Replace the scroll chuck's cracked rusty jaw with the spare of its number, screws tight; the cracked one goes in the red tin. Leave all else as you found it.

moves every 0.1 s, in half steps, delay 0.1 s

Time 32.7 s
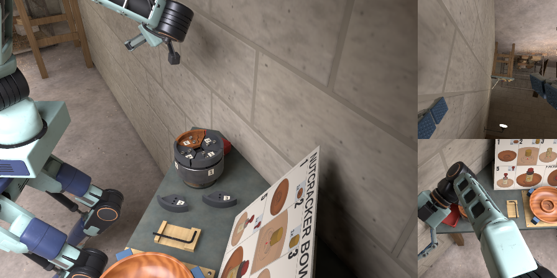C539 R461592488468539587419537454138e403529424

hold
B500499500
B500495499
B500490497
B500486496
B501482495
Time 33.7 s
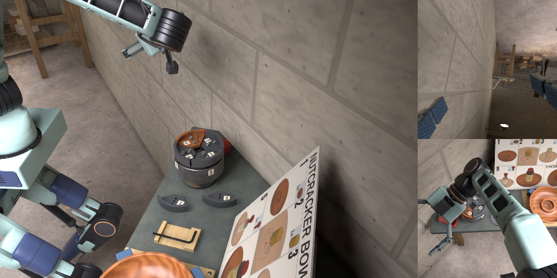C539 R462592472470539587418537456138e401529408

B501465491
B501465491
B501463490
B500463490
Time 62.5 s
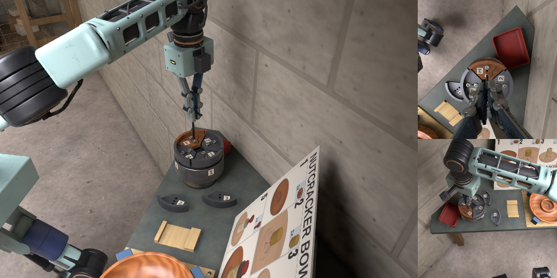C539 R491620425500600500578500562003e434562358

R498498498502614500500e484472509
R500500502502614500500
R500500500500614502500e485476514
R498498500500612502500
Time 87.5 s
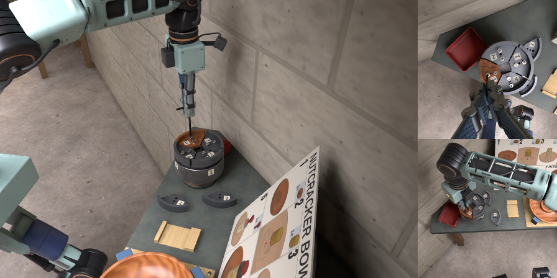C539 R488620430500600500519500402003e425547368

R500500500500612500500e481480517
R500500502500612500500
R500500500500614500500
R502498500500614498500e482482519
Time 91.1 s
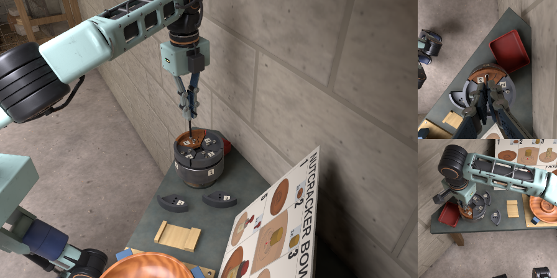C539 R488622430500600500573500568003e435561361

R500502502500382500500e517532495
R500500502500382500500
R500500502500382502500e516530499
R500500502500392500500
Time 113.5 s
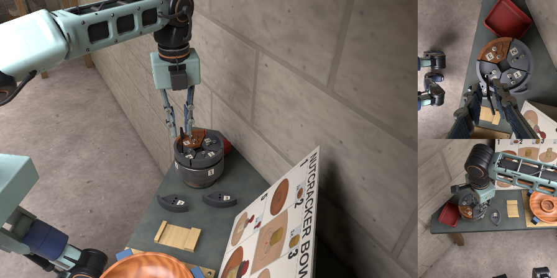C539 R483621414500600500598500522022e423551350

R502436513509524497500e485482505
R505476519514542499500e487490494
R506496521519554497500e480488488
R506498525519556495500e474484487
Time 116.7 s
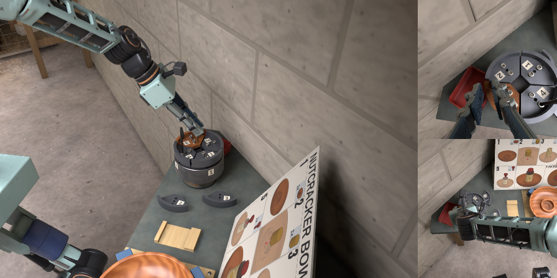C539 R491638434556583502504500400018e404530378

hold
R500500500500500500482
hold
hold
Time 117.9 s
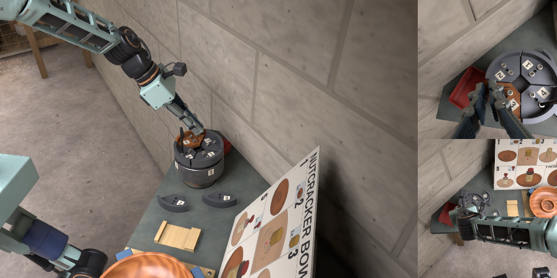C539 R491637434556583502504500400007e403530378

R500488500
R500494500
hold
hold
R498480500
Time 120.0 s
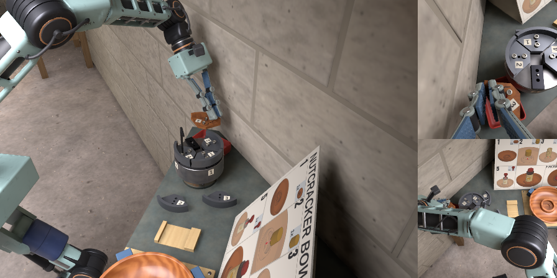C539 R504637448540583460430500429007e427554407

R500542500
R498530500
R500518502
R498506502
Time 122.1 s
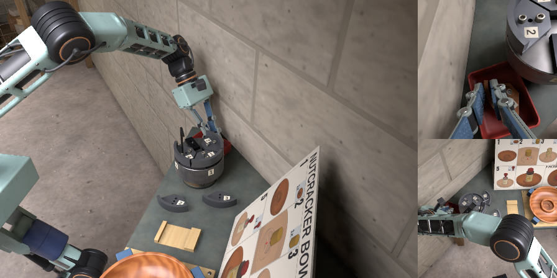C539 R504660448540583460430500429013e432563411

R500430502502492500504
R495414503503472505500
R491418506503452509500
R491418504504442509500
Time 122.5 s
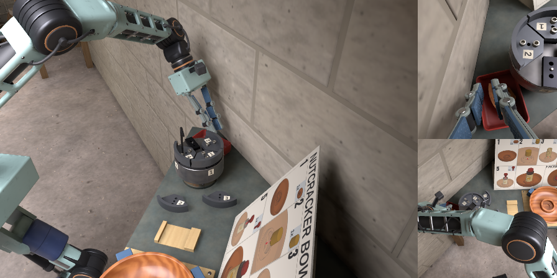C539 R503646449543584468441499419018e429556405

R489422502504438509500
R491434494502438511500e470456419
R495448485500438510500e478470419
R499466471500440512500e482480418
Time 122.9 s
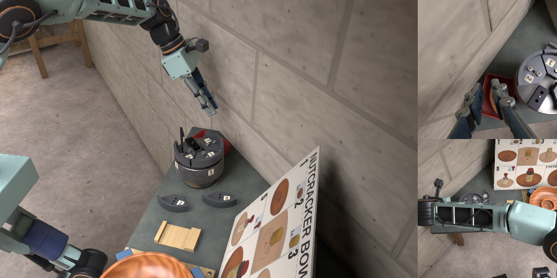C539 R501629448546588494489499401017e419541384

R501476462498438512500e491492417
R505488452496438509500e499506414
R504498444496438511500e508518412
R504500442494438511500e516530413
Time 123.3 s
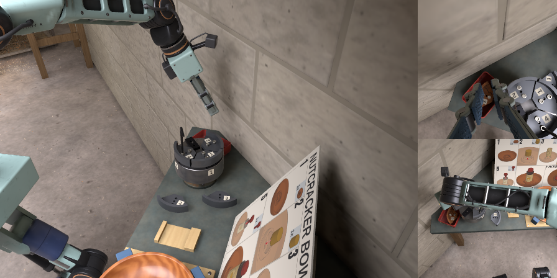C539 R501625440539591510530497405017e417540371

R504502442494438509500e520540420
R504502444494438509500e521548429
R504502442492438509500e525552439
R506502444493436507500
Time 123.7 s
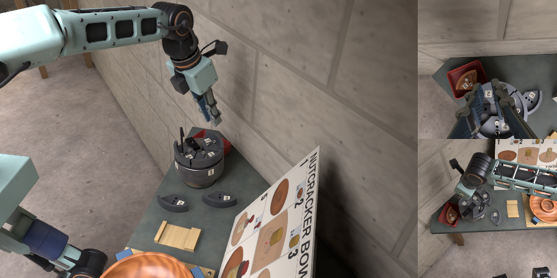C539 R502625427525594521570497429017e421548353

R506504444493436507500
R506504444491438506500
R508504445489438504500
R508506446487438502500
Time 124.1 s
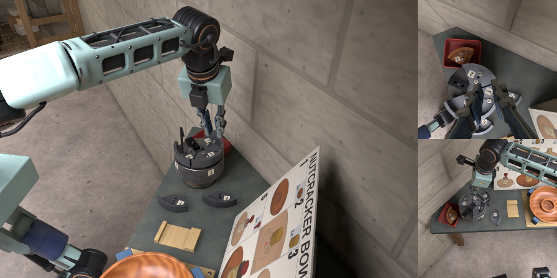C539 R504626413508597524597498475017e427560344

R510506447488438500500e524536500
R510506447488436500500
R509508449488438498500
R509510451488438498500
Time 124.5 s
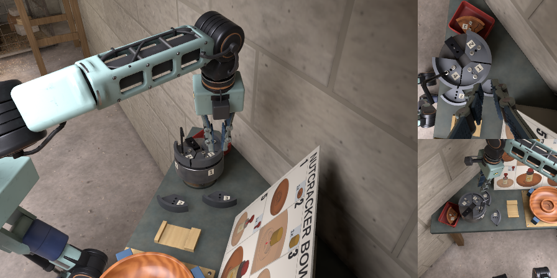C539 R506627401498598517598498522017e432567344

R508514453488438498500
R505526462489438496500e513522498
R497542471489438496500
R491560482491438494500
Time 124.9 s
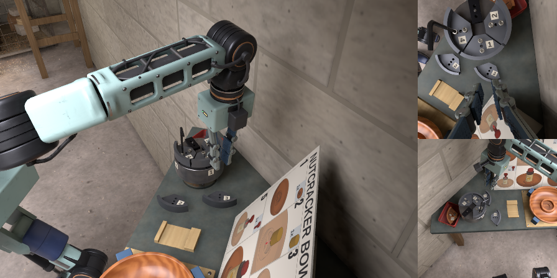C539 R507632393495599509580499560018e434570344

R487576494491438492500
R484586499494438491500e499530471
R483584505496442491500e501534472
R487552504497466495500
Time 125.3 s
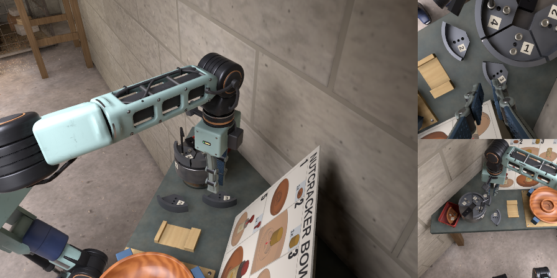C539 R504649392498600501544500590017e434576339

hold
R500500500
R502500498500500500500
R500500500
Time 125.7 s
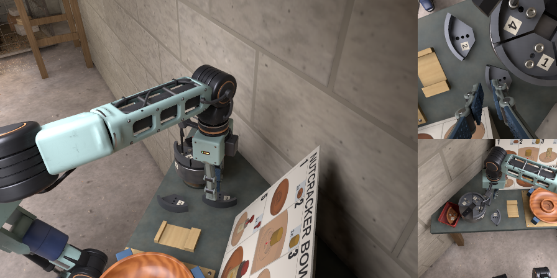C539 R502653392499600500535500594017e434578337

R500504502
R500520502
R502540502500498498500
R502542502
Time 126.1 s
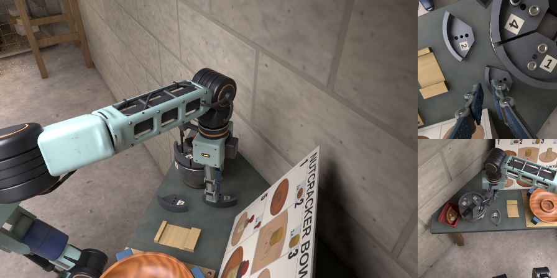C539 R502656393500600500535500594017e435579337

R500530500
R500516500
hold
hold
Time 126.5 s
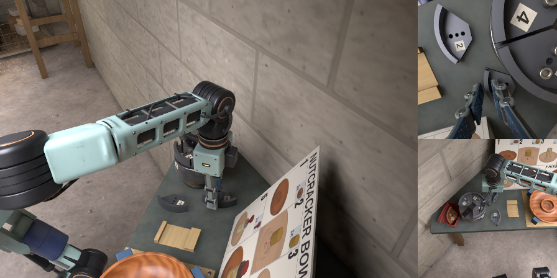C539 R503662393500600500534500594017e435582337

R500500500500500500482
hold
hold
hold
hold
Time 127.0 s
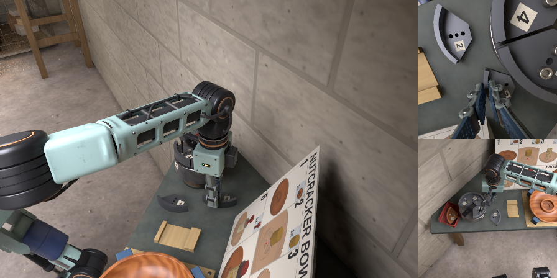C539 R503662393500600500534500594008e435582337

hold
hold
hold
R500486500500502500500e498500498
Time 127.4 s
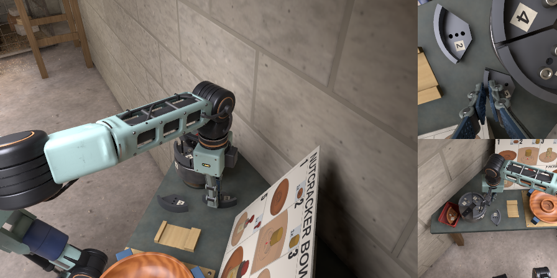C539 R503662393500600500534500594007e435582337

R502466498500506500500
R507438493500524500500
R514416488500542500500
R517408485500552500500e491460517
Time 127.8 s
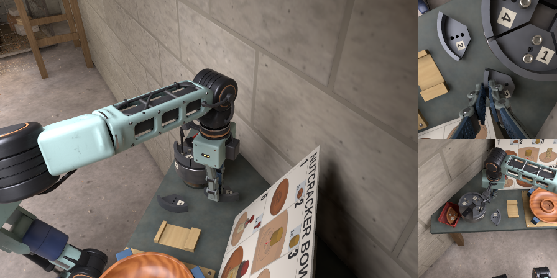C539 R504652392500600500546500589007e434579338

R517408485500554500500e493464519
R516414491500556500500
R513424498500556500500
R509438508500554500500
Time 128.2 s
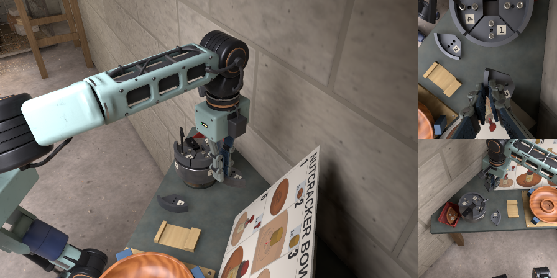C539 R508632389500600500581500558007e433568344

R505450517500554500500
R499464530500554500500e501482529
R495474542500554500500e503486529
R491484551500554500500e503486531
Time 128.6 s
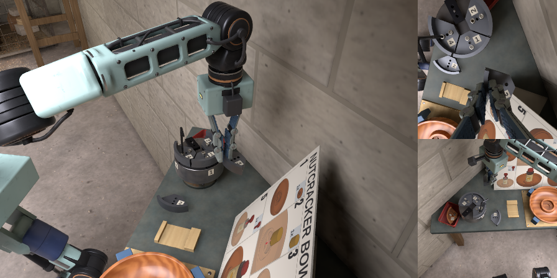C539 R508624394499600500597501526007e433564349

R488492555500556500500e503484531
R485496558500556500500e501484531
R483496560500554500500e501486531
R481496562500554500500
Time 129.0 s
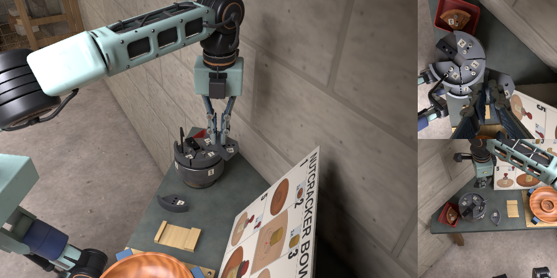C539 R505622406499600500599501484007e433561356

R481496562500554500500
R478496565500556500500
R478498565500554500500
R478498565500554500500e498490536
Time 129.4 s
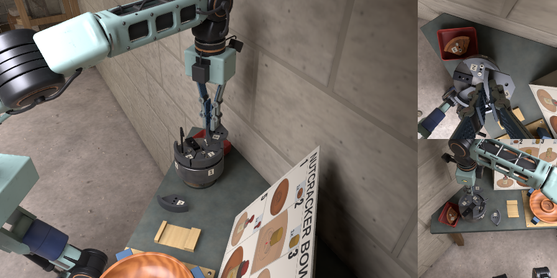C539 R500622422499600500581500441007e433557366

R476498565502554500500e500492535
R474500564502554500500e498490534
R469506557500556500500e494488531
R460528540500552500500
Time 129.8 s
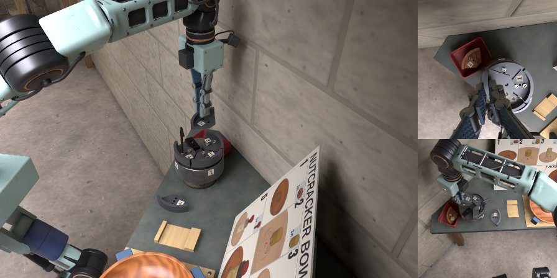C539 R494622436499600500550501413007e432555374

R452546518500546500500
R468552496500530500500
R492542486502512500500
R502530486
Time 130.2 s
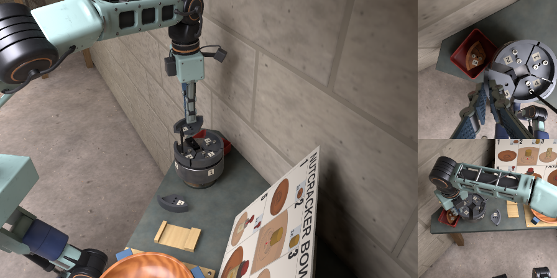C539 R488633437500600500529501404007e430552371

R501514494
R500504500498500500500
R500502500
hold
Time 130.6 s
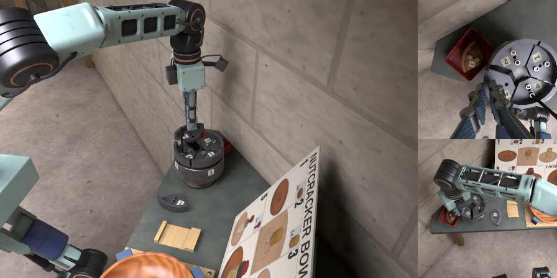C539 R488635436499600500528501404007e430553371

hold
hold
R501502496
R503506492
R504510491
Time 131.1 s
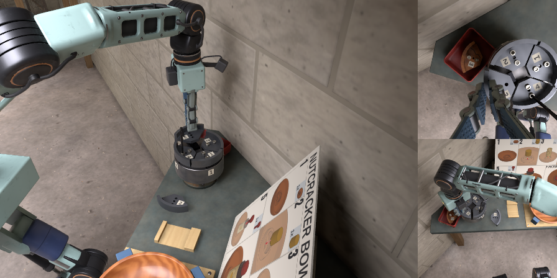C539 R488636436500600500529500404007e430553370

R504510491
R501508492498500500500
R501506496
R500506500e507508497
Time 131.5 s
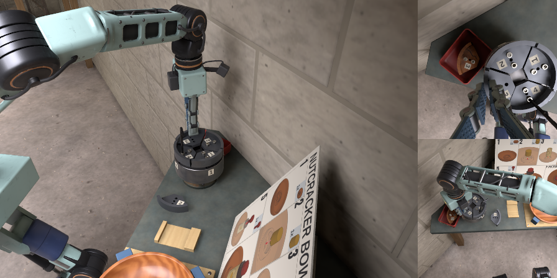C539 R489638434500600500529500404007e431554370

R500506500
hold
hold
R500502500500500500510
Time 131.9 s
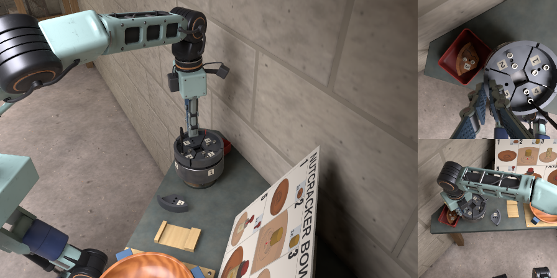C539 R489639434500600500529500404007e432555369

R500502500500500500509
hold
hold
R500494500
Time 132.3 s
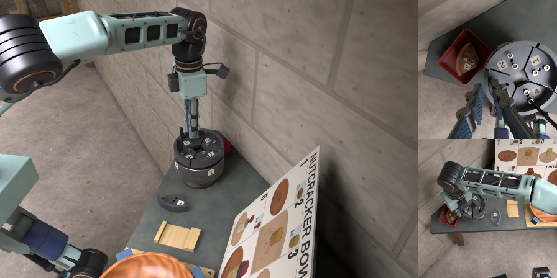C539 R489639434500600500528500404016e432555369

R500470500500498500500
R502448502500492500500
R506460511500472500500
R515484519500452500500
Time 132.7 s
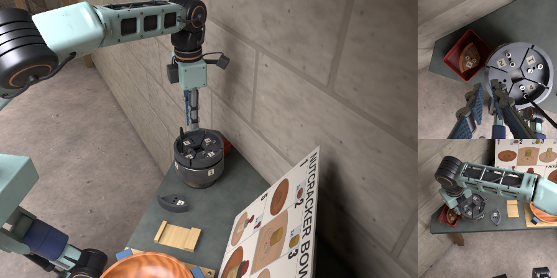C539 R490631435500600500538500407016e431553370

R520498524500442500500
R518500526500440500500e525532517
R518500526500438500500
R518502524500438500500
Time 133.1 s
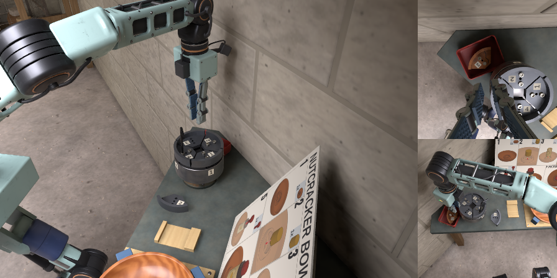C539 R494631440499600500575501434016e436560374

R518504524500440498500
R516510523500446498500
R512528514500466498500
R505552505500486500500e515526495
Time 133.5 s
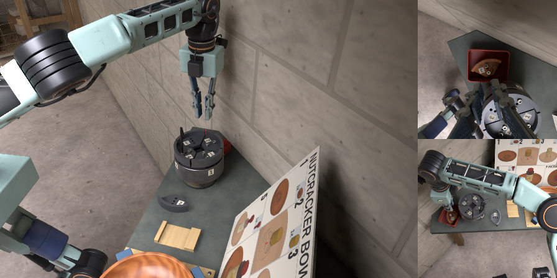C539 R497633445500600500593500465016e438563378

R502564500500496500500e514528488
R500566502e512524490
R500560500e510520492
R500550498e507518493
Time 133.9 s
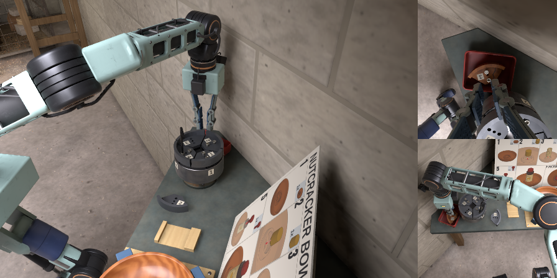C539 R497648445500600500595500468016e442570377

R500536498
R500522500
hold
R500502500
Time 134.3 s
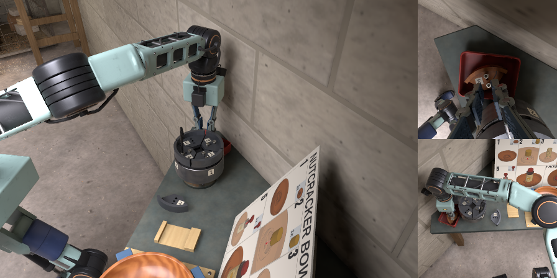C539 R497653445500600500595500468016e443572377

hold
hold
R499514496
R497528491
R499528492
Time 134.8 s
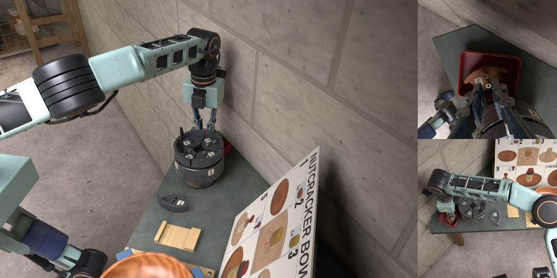C539 R497656444500600500595500468016e443573376

R500520498
R500516500
R500514500
R500508500
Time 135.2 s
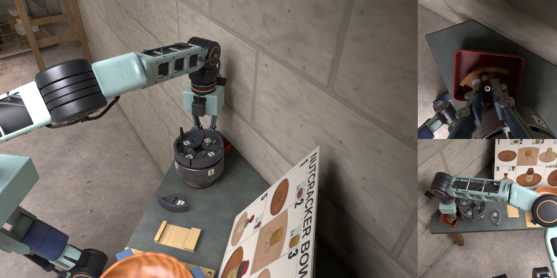C539 R497660443500600500595500468016e444574375

hold
hold
R500500500500500498483
hold
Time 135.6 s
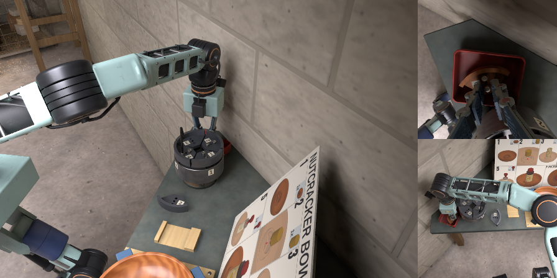C539 R497661444500600500595500468014e444574375

hold
hold
hold
hold
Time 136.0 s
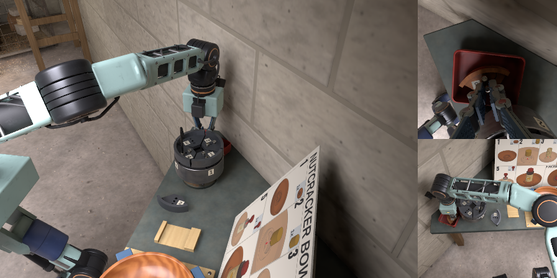C539 R497661443500600500595500468008e444574375

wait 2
R500488500
R500474500
R498450500e494486497
R498432500
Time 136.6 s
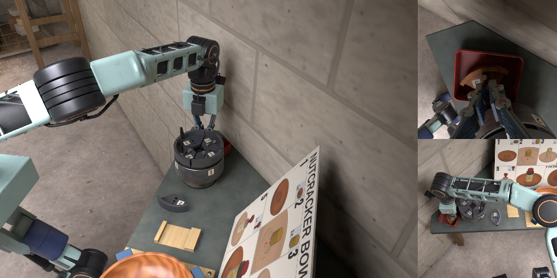C539 R497657443501600500595499468008e443572375

R500418500
R500410502
R500410500500498502500
R499418496500494502500
